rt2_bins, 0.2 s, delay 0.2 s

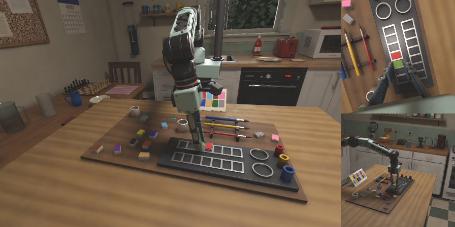R 713 158 55, -1 21 -98, 100 3 -1, 31. Base. Camera 1168 230 383, -84 -30 -45, -32 95 -4

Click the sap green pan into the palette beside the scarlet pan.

0 128 128 128 128 128 128 178 128 128 128
